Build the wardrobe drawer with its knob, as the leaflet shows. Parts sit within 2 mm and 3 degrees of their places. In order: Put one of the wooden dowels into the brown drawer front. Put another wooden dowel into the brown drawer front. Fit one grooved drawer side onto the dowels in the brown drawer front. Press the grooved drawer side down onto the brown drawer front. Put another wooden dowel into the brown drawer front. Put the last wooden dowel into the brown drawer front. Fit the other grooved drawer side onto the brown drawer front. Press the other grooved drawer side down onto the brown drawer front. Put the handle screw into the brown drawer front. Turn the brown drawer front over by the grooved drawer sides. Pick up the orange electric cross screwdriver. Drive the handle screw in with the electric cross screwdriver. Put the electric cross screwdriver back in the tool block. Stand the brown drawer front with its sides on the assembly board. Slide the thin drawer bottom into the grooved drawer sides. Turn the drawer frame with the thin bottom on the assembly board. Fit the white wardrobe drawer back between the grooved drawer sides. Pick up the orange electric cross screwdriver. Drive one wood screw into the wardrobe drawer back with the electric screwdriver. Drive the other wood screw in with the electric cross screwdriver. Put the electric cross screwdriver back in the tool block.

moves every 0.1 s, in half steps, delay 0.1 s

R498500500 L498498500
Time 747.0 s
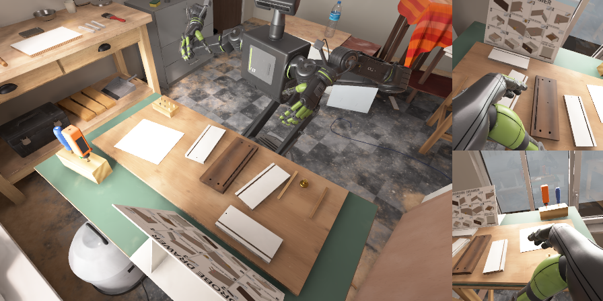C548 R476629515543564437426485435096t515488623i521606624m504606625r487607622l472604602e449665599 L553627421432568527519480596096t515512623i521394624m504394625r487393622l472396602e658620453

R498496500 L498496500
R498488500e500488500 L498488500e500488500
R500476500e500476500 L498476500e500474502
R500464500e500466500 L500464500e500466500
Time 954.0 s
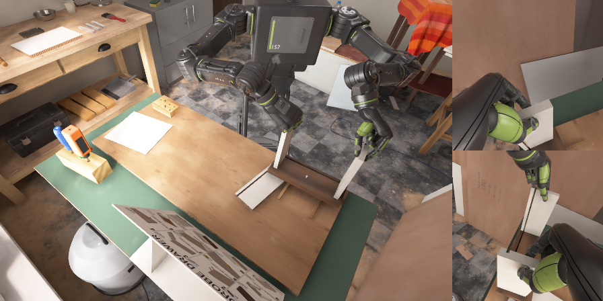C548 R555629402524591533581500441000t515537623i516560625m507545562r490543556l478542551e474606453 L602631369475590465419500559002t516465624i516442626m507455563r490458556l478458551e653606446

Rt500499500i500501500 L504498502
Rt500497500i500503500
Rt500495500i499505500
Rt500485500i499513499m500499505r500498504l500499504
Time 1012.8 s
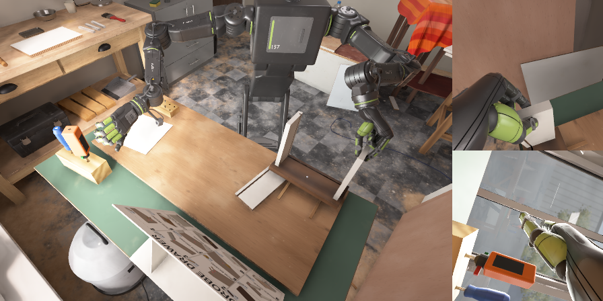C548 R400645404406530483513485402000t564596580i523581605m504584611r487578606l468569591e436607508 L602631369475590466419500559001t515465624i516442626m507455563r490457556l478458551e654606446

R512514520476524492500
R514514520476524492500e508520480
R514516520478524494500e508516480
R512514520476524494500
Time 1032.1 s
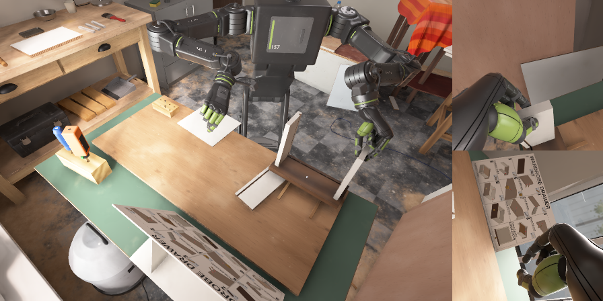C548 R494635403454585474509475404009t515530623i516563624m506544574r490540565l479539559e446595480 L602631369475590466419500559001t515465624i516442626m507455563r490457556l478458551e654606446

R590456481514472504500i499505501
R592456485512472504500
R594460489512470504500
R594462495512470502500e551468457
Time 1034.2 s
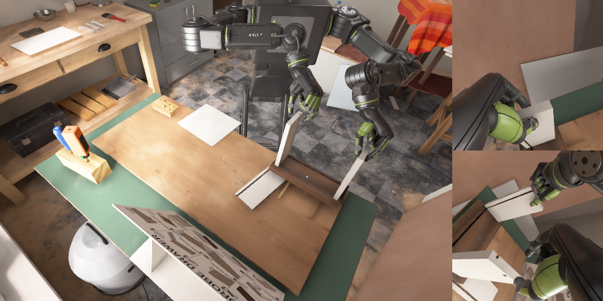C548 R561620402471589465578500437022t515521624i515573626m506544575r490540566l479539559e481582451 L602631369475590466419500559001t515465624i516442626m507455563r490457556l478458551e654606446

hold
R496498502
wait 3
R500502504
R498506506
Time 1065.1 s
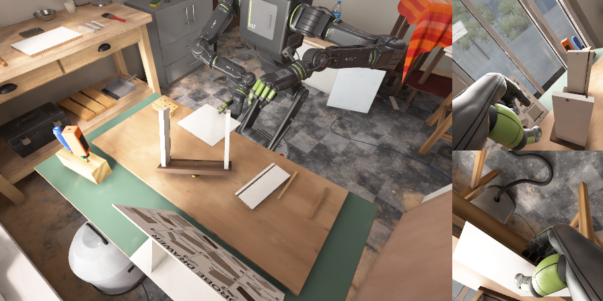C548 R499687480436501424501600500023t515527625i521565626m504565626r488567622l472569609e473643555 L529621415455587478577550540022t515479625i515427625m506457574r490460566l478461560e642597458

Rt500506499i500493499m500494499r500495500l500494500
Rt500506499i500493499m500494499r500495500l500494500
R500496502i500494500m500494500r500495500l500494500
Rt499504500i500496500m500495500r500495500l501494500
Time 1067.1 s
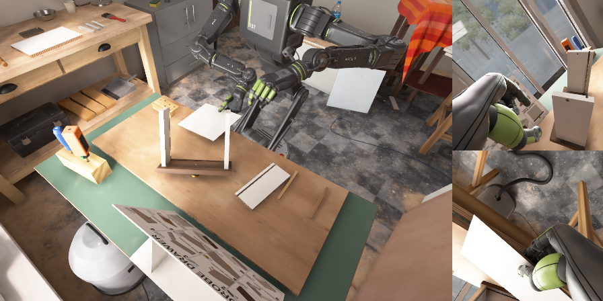C548 R499679480436501423501600500000t516540623i521553625m502550624r487548621l474548609e471640554 L529621415455587478577550540022t515479625i515427625m506457574r490460566l478461560e642597458

R498444502
R500444502
R500452502
R500466502m503491495r501497499
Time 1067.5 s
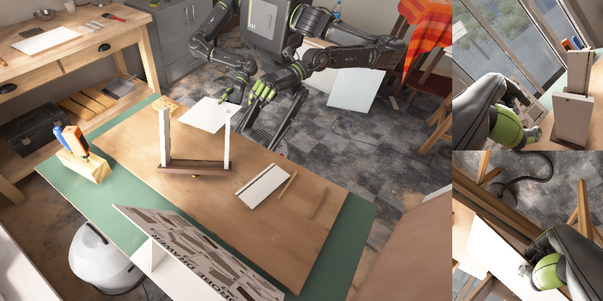C548 R499667480436501423501600500000t516540623i521553625m502550624r487547620l473547609e469636552 L529621415455587478577550540022t515479625i515427625m506457574r490460566l478461560e642597458

R500480502
hold
hold
hold
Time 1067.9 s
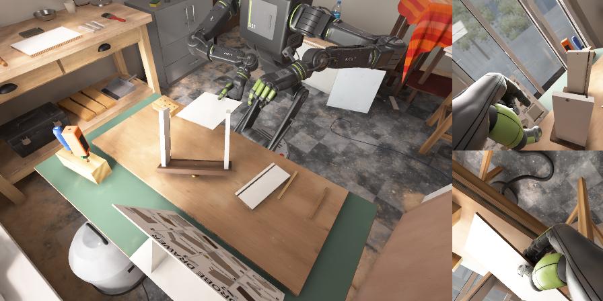C548 R499664480436501423501600500000t517540623i521553625m505551624r487548621l473547609e469635552 L529621415455587478577550540022t515479625i515427625m506457574r490460566l478461560e642597458

R494492512
R484484522
R470476534
R461470546498502500500t503541474i498473485m500491496r501496498
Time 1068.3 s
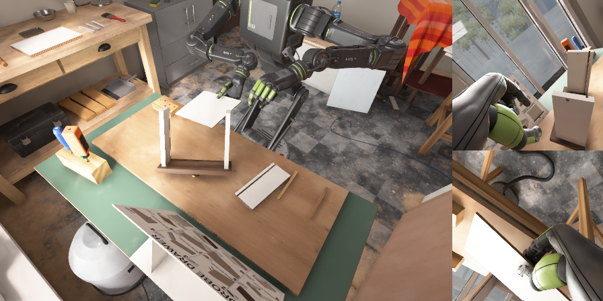C548 R497662483436501423501600500000t517540623i521553625m505551624r487548621l473547609e465633555 L529621415455587478577550540022t515479625i515427625m506457574r490460566l478461560e642597458

R457466549
R457466549
R468474538
R480482524
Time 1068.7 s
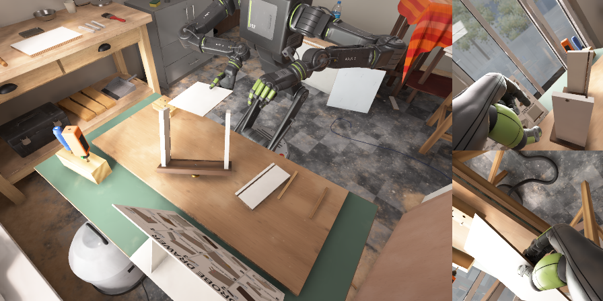C548 R488656492436501424501600500000t517540623i521553625m504551625r488548621l473547609e457630562 L529621415455587478577550540022t515479625i515427625m506457574r490460566l478461560e642597458

R492490512
hold
hold
hold
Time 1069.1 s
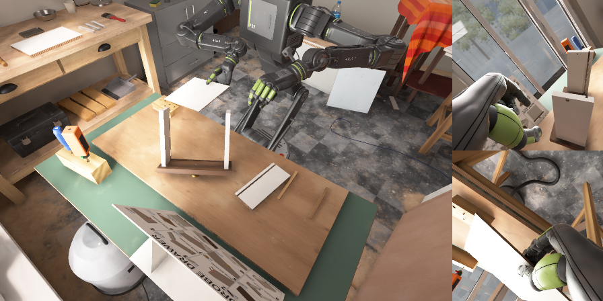C548 R486654495435501424501600500000t517540623i521553625m504551625r488548621l473547609e455629565 L529621415455587478577550540022t515479625i515427625m506457574r490460566l478461560e642597458

B501501500
B506508500
B514520500
B521529499
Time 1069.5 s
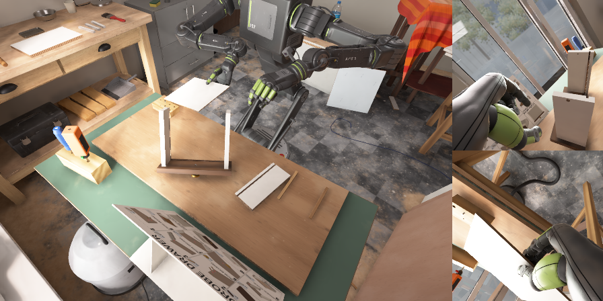C548 R486654494435500424501600499000t517540623i521553625m504551625r488548621l473547609e455629564 L529620415455586478577550540022t515479625i515427625m506457574r490460566l478461560e642597456

B523531499
B518524499
B508511500
hold
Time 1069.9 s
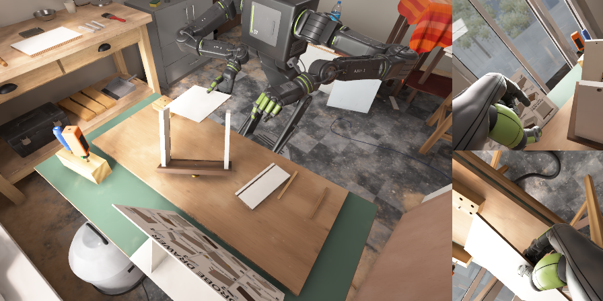C548 R487655477435501424501600501000t517540623i521553625m504551625r488548621l473547609e457629549 L531622396455587479577550540022t515479625i515427625m506457574r490460566l478461560e643597441

hold
hold
Rt502541474
hold
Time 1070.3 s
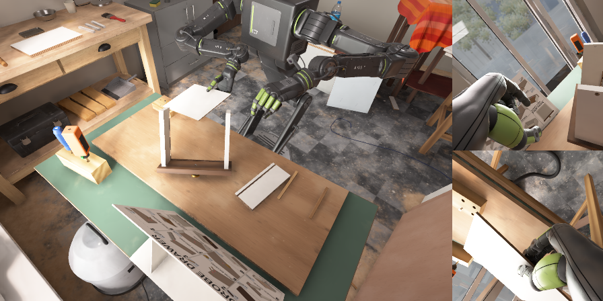C548 R487654481435500424501600499000t517540623i521553625m504551625r488548621l473547609e456629549 L530619401455586477577550539022t515479625i515427625m506457574r490460566l478461560e644597441

hold
hold
hold
hold
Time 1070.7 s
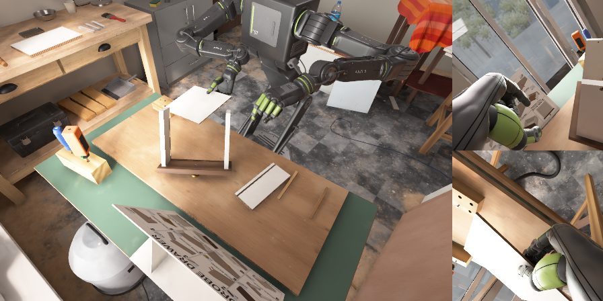C548 R487654478435501424501600500000t516540623i521553625m504551625r488548621l473547609e457629549 L530621398455587478577550540022t515479625i515427625m506457574r490460566l478461560e643597441

L486496510502504496500
L468496514506508492500
L446494523508514488500
L426490535510520484500
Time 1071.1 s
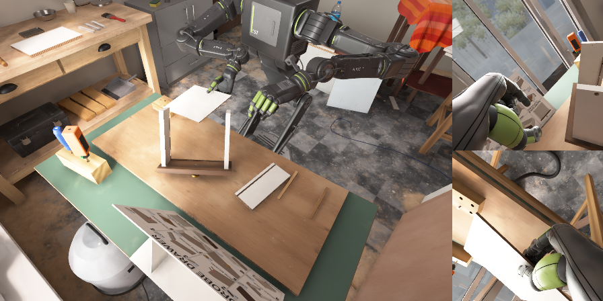C548 R487654478435500424501600500000t516540623i521553625m504551625r488548621l473547609e456629549 L527621400457588481579547539022t515479625i515427625m506457574r490460566l478461560e640594438

L413488541514522482500
L411488541514524480500
L426488537514524480500e408450471
L446488529514524480500
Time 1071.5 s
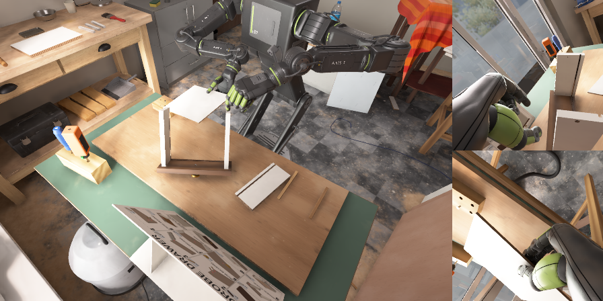C548 R487654478435500424501600500000t516540623i521553625m504551625r488548621l473547609e456629549 L509619408468595497590532528022t515479625i515427625m506457574r490460566l478461560e622584429

L476486516514524480500
L502488508514524480500
L516488504514524480500
L518492502514522480500
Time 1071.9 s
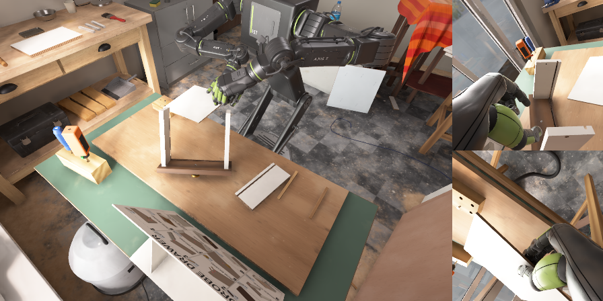C548 R487654478435500424501600500000t516540623i521553625m504551625r487548621l473547609e457629548 L503617412484598512598515513022t515479625i515427625m506457574r490460566l478461560e609578426

Rt501541474m500492496r501495498 L514500504512520484500
L512512506510516488500
L508524510506510492500
L504534512502504496500
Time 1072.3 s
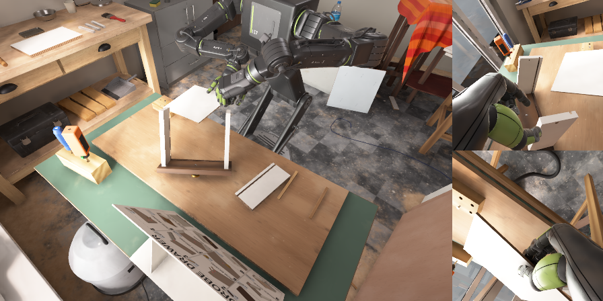C548 R487654478435500424501600500000t516540623i521553625m503551625r487548621l473547609e457629549 L507618413498597523600502499022t515479625i515427625m506457574r490460566l478461560e603578425

L504532512
L502522510
L500508506500500500500
hold
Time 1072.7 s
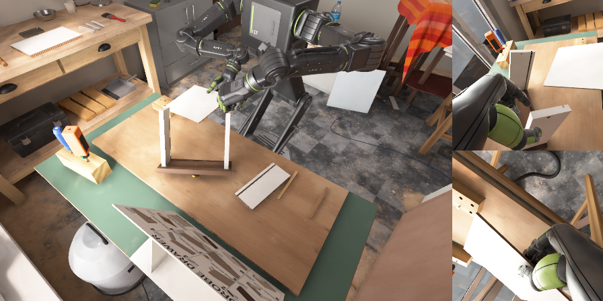C548 R487654478435500424501600500000t516540623i521553625m503551625r487548621l473547609e457629549 L508625415500597524600500497022t515479625i515427625m506457574r490460566l478461560e603581424

hold
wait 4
Rt501541474i498472484m502492496r502494497
hold
hold
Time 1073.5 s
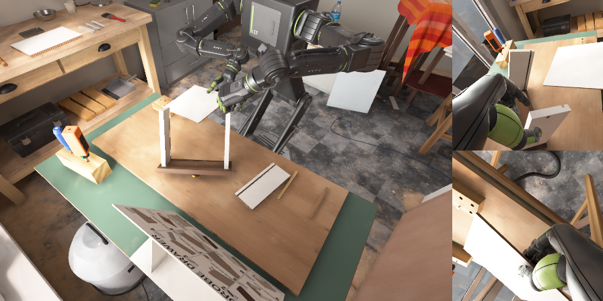C548 R487654478435500424501600500000t516540623i521553625m503551625r488548621l473547609e457629549 L508625415501597525600500497022t515479625i515427625m506457574r490460566l478461560e603581424

Rr501495497 L500502506
L498508506
L496514506e494498500
L496520508500502500500
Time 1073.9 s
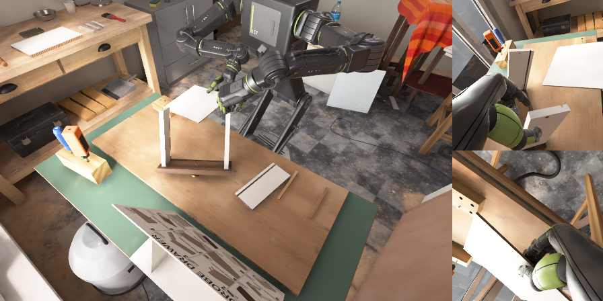C548 R487654478435500424501600500000t516540623i521553625m504551625r488548621l473547609e457629549 L508626415501597525600500497022t515479625i515427625m506457574r490460566l478461560e603581424

L496524508
Rm500493496r500496498 L496526508
L496524508500502500500
L496524508
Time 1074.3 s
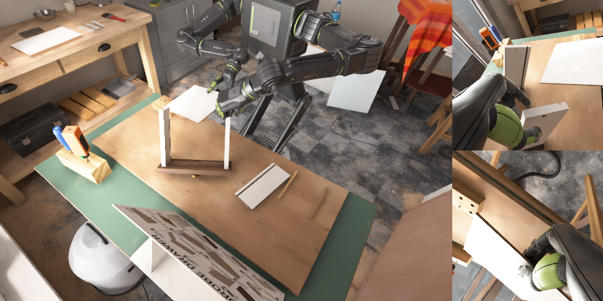C548 R487654478435500424501600500000t516540623i521553625m504551625r488548621l473547609e457629549 L507632416501597525600500496022t515479625i515427625m506457574r490460566l478461560e602582424

L496518506
Rr501495497 L498510506
hold
hold
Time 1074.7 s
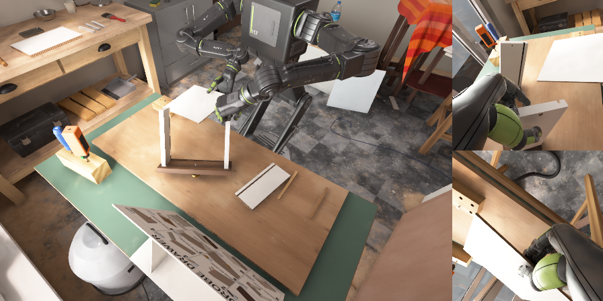C548 R487654478435500424501600500000t516540623i521553625m504551624r487548621l473547609e457629548 L506637417501597525600500495022t515479625i515427625m506457574r490460566l478461560e601584424

hold
Lt500495500i500505500
hold
Lt500495500i500506500
Lt500495500i500506500
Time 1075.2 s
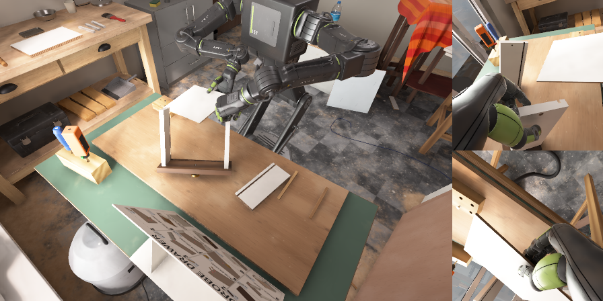C548 R487654478435500424501600500000t516540623i521553625m504551624r487548621l473547609e457629548 L506637417501597525600500495016t515475625i515431626m506457574r490460566l478461560e601584424

Lt500495500i500506500
Lt500495500i500506500
Lt500496500i501506500
Lt500495500i501506500
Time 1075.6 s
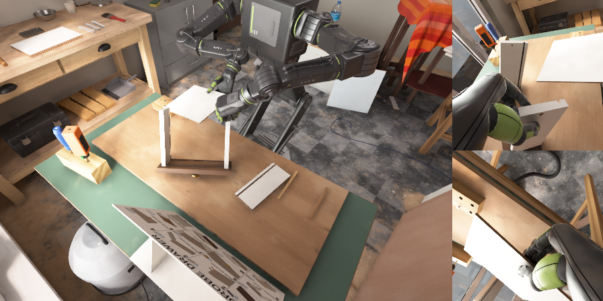C548 R487654478435500424501600500000t516540623i521553625m504551624r487548621l473547609e457629548 L506637417501597525600500495008t515470625i515437626m506457574r490460566l478461560e601584424

Lt500495500i501506500
Lt500499499i500503499
Lt502482493i503519492m500500499r500500499l500499499
Lt504466483i507535480m500500497r500500497l501500497
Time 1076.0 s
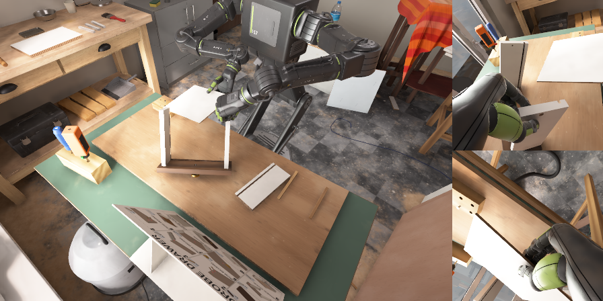C548 R487654478435500424501600500000t516540623i521553625m504551624r487548621l473547609e457629548 L506636417501597525600500495004t515467625i516441626m506457574r490460566l478461560e601584424

Lt506455474i510543470l501499497
Lt506457474m500500497r500500497
Lt506457474m500500497r500500497l501499498
Lt506458475i510543471m500500497l500500498
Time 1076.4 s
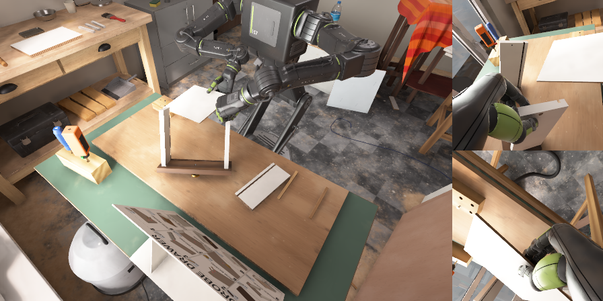C548 R487654478435500424501600500000t516540623i521553625m504551624r487548621l473547609e457629548 L506637417501597525600500495000t515464623i516442625m506456571r490460563l479460557e601584424

L500496506498502498500i510544470m500500497r500500497l500500498
L498498508
L500500512496500500500m500500497r500499497l500499498
Rt500540474i498471483m501493497 L500502518492500502500
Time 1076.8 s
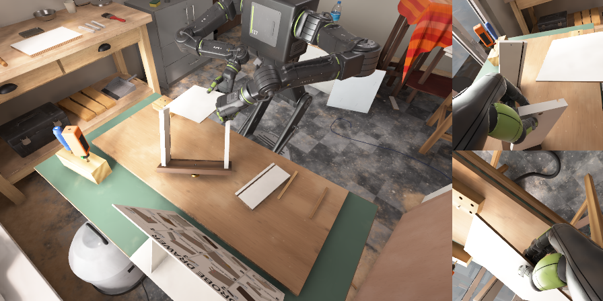C548 R487654478435500424501600500000t516540623i521553625m504551624r487548621l473547609e457629549 L506637418502597524600499495000t515464623i516441625m506456567r490460559l479460554e602584424

L500504522490500500500
L502506524488500500500m500500497r500499498l500499498
L502506526486500500500
L502508526486500500500
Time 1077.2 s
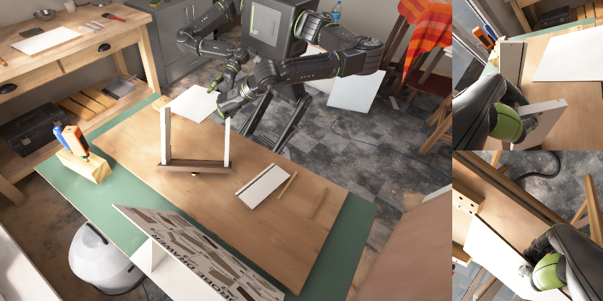C548 R487654478435500424501600500000t515540623i521553625m504551625r487548621l473547609e457629549 L506638421501599516600500495000t515464623i516441625m506456564r490459557l478459552e603583424

L502508526488500500500m500499499r499499499e500488502
L502508526488500500500e502482504
L500508524488500500500e500488502
L500506522490500500500
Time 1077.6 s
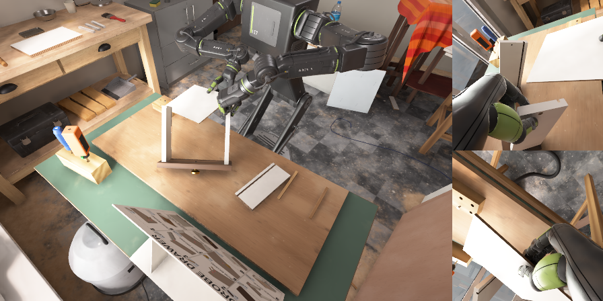C548 R487654478435500424501600500000t515540623i521553625m504551625r487548621l473547609e457629549 L507640427501600505600500495001t515464623i516441625m506455563r490458556l478458551e605580425

L500504518492500500500
L500502514494500500500
L500500510
hold
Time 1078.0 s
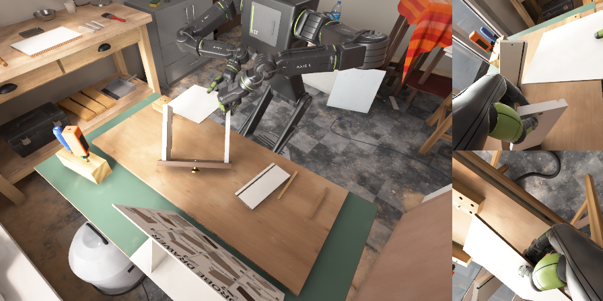C548 R487654478435500424501600500000t515540623i521553625m504551625r487548621l473547609e457629549 L507641429501600501600500495001t515464623i516441625m506455563r489458556l478458551e605579425

hold
R502488516502498500500
R502476528508494500500
R502462528514490500500
